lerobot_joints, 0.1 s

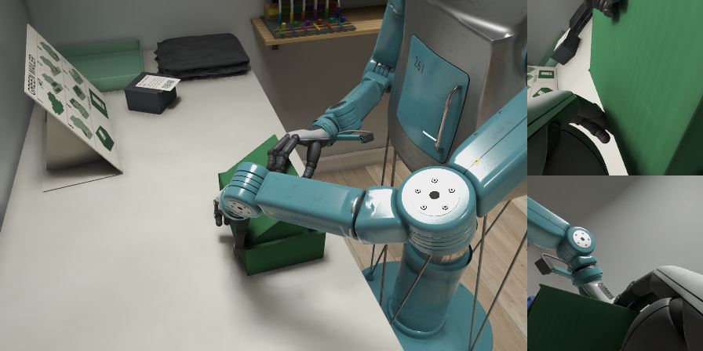R joints 0 21 -42 117 -47 -18 84, 414 5 132, 51 64 -57, 73 3 68, 52, tips 16 13 125, 21 80 126, 4 80 125. L joints 68 23 -78 68 88 -48 -53, 551 52 56, 14 2 -99, -9 100 0, 73, tips 15 -3 124, 21 -91 126, 4 -91 125. Torso joints 309. Base. Camera 640 700 722, -19 -76 -62, -97 25 -1
{"right_j1.pos": -0.2, "right_j2.pos": 21.5, "right_j3.pos": -42.0, "right_j4.pos": 117.2, "right_j5.pos": -46.6, "right_j6.pos": -17.7, "right_j7.pos": 83.6, "right_grip.pos": 54, "right_thumb_x.pos": 15.6, "right_thumb_y.pos": 13.0, "right_thumb_z.pos": 124.7, "right_index_x.pos": 20.7, "right_index_y.pos": 80.0, "right_index_z.pos": 125.8, "right_middle_x.pos": 3.7, "right_middle_y.pos": 80.1, "right_middle_z.pos": 125.4, "left_j1.pos": 67.8, "left_j2.pos": 22.5, "left_j3.pos": -78.4, "left_j4.pos": 68.5, "left_j5.pos": 88.0, "left_j6.pos": -48.5, "left_j7.pos": -52.5, "left_grip.pos": 76, "left_thumb_x.pos": 15.5, "left_thumb_y.pos": -2.9, "left_thumb_z.pos": 124.0, "left_index_x.pos": 20.9, "left_index_y.pos": -90.7, "left_index_z.pos": 125.6, "left_middle_x.pos": 4.0, "left_middle_y.pos": -90.9, "left_middle_z.pos": 125.4, "t1.pos": 309.2, "forward.pos": 0.0, "left.pos": 0.0, "turn_left.pos": 0.0}

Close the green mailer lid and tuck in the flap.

{"right_j1.pos": -0.2, "right_j2.pos": 21.1, "right_j3.pos": -42.1, "right_j4.pos": 117.1, "right_j5.pos": -46.9, "right_j6.pos": -18.2, "right_j7.pos": 83.3, "right_grip.pos": 54, "right_thumb_x.pos": 13.5, "right_thumb_y.pos": 13.6, "right_thumb_z.pos": 124.8, "right_index_x.pos": 20.6, "right_index_y.pos": 80.1, "right_index_z.pos": 125.9, "right_middle_x.pos": 3.5, "right_middle_y.pos": 80.0, "right_middle_z.pos": 125.3, "left_j1.pos": 67.8, "left_j2.pos": 22.5, "left_j3.pos": -78.3, "left_j4.pos": 68.5, "left_j5.pos": 88.0, "left_j6.pos": -48.5, "left_j7.pos": -52.6, "left_grip.pos": 76, "left_thumb_x.pos": 15.4, "left_thumb_y.pos": -3.2, "left_thumb_z.pos": 124.0, "left_index_x.pos": 21.0, "left_index_y.pos": -91.1, "left_index_z.pos": 125.6, "left_middle_x.pos": 3.9, "left_middle_y.pos": -90.3, "left_middle_z.pos": 125.3, "t1.pos": 309.2, "forward.pos": 0.1, "left.pos": 0.0, "turn_left.pos": 0.0}
